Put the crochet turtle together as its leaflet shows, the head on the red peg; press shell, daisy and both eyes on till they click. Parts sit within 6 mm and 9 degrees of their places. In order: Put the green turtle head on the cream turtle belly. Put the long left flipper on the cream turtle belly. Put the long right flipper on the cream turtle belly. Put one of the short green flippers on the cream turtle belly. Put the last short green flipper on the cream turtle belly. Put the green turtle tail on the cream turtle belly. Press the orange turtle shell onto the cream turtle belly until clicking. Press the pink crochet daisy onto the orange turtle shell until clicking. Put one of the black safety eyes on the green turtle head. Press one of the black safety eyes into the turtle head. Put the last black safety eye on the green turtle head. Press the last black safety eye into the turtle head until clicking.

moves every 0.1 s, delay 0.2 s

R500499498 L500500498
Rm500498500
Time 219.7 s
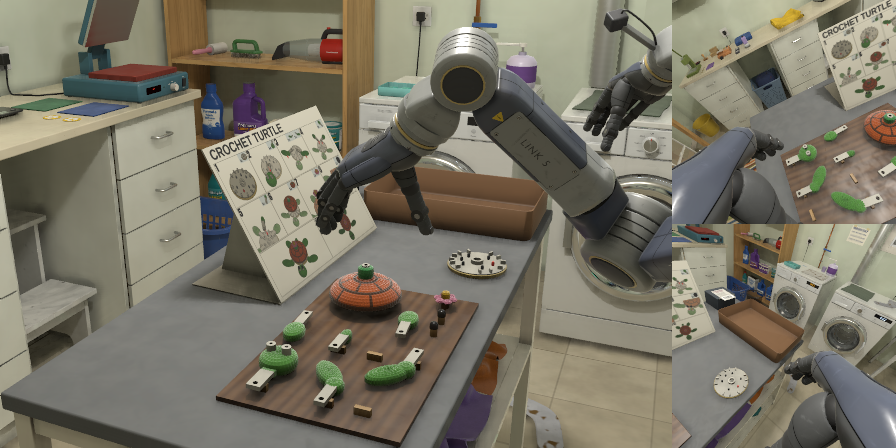C520 R609569550463593505510499599096t515488623i521606624m504606625r487607622l472604602e699545535 L517577469510597521594498465096t515512623i521394624m504394625r487393622l472396602e591578455

Ri498500500m500481499r500489501l500498501
Ri496500500m500456485r500458494l502476507 L500499499
Ri495500500m502445462r502437467l506446496
Rm502459456r503450448l507439468
Ri498500500m502483469l505462455
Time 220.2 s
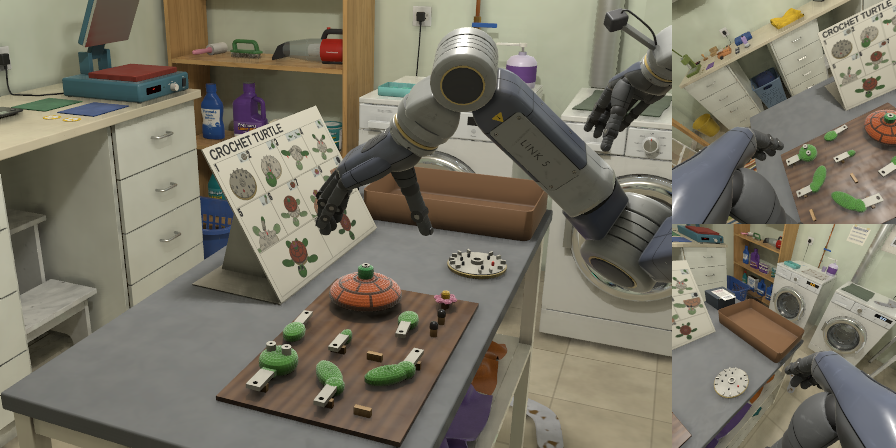C520 R609569550463593505510499599091t515488623i519605624m504583622r487590622l472597606e699545535 L517577469510597521594498465096t515512623i521394624m504394625r487393622l472396602e591578455

Rl501489465
Rm500499494l500500486
Rm500500496r500501495l501500495
Rl501501497 B503498501
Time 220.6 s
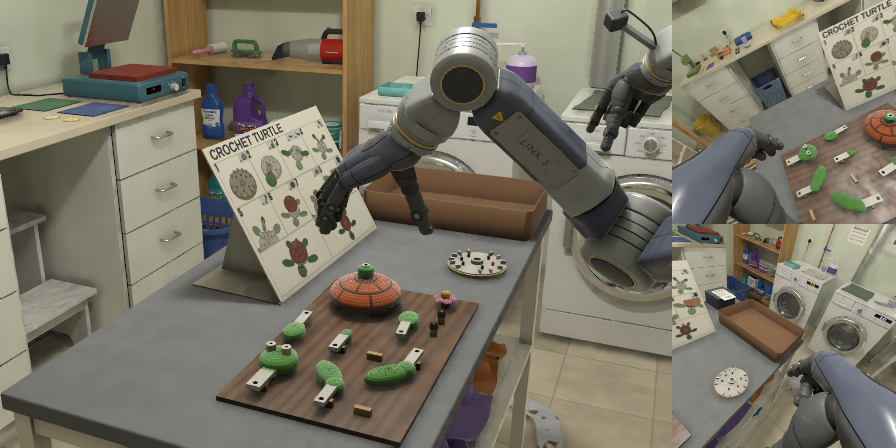C520 R609569550463593505510499599071t515488623i516605624m506544578r490540571l479538566e699545535 L517577469510597521594498465096t515512623i521394624m504394625r487393622l472396602e591578455

Rl500501497 B509494502
Rr500500499l500501499 B518489504
B528483506
B536477508
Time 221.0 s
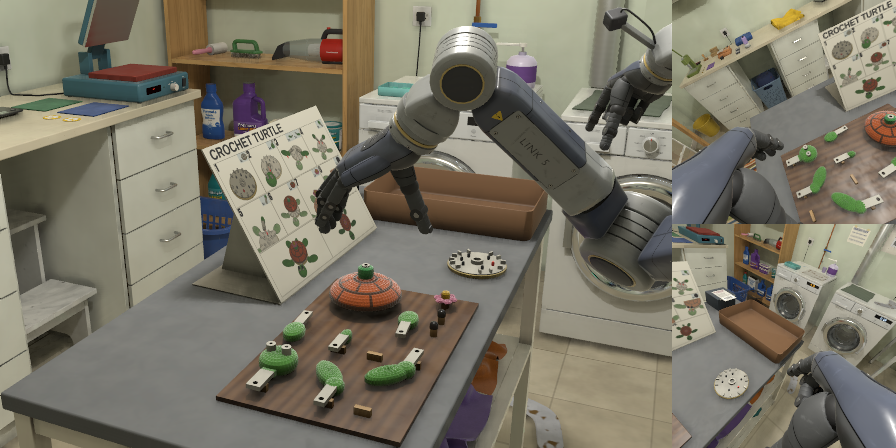C520 R608569551463593505510498599072t515488623i515605624m506544575r490541567l479539560e698545537 L517577470510597521594498465096t515512623i521394624m504394625r487393622l472396602e590578457

B543473510
B548470511
B551468512
B553467512
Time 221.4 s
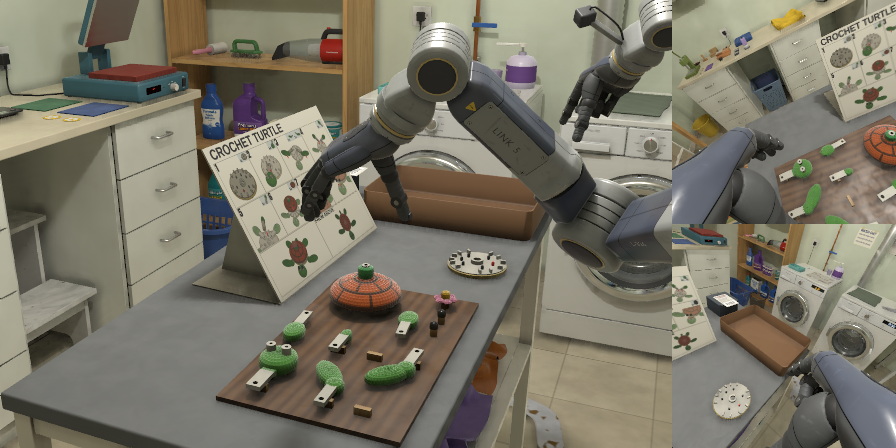C520 R600569568463593504508499600072t515488623i515605624m506544575r490541566l479539560e691546554 L511577484510597521594498467096t515512623i521394624m504394625r487393622l472396602e585578472

B554467512
B553467512
B550469512
B546472511
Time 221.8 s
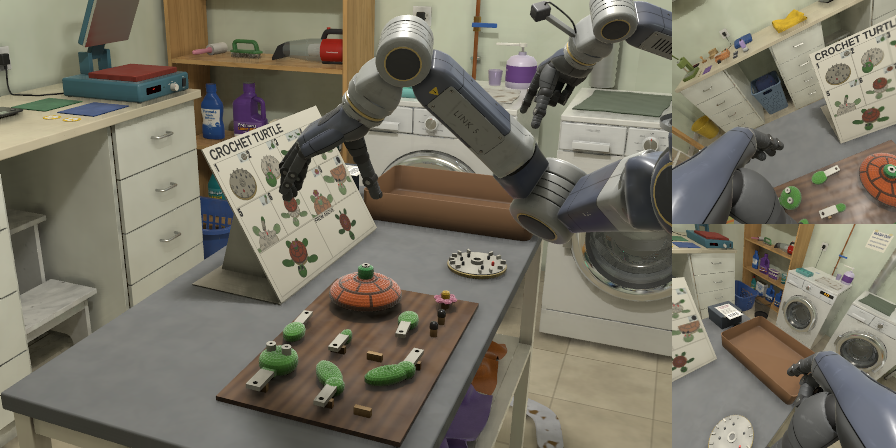C520 R588569592463593503504499600072t515488623i515605624m506544575r490541566l479539560e679545582 L502577505509597521596498471096t515512623i521394624m504394625r487393622l472396602e576578496

R501498497 B540475509
B533479507
B524485505
B515491504
